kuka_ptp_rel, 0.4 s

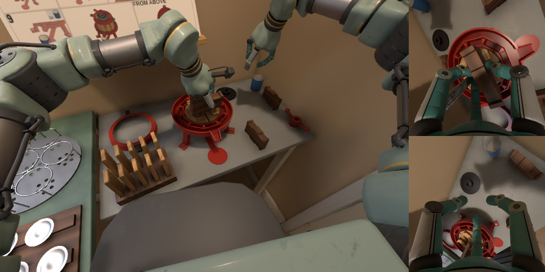R joints 109 42 -104 72 -109 87 -7, 665 -313 210, 36 7 -93, -91 -19 -37, 41, tips 0 -29 146, 25 14 147, -25 15 147. L joints 96 9 -85 92 -123 87 -110, 527 -113 173, 25 -35 -90, -96 -22 -19, 15, tips 0 25 145, 6 -8 141, -6 -8 141. Torso joints 253. Base. Head -11 51. Camera 101 -17 523, 61 -12 -78, -19 -98 0

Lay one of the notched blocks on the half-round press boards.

R: GRIP(41.0)
L: PTP_REL {A1 -1.06, A2 0.22, A3 -0.56, A4 0.35, A5 -0.67, A6 -1.04, A7 0.13}
L: GRIP(10.8)
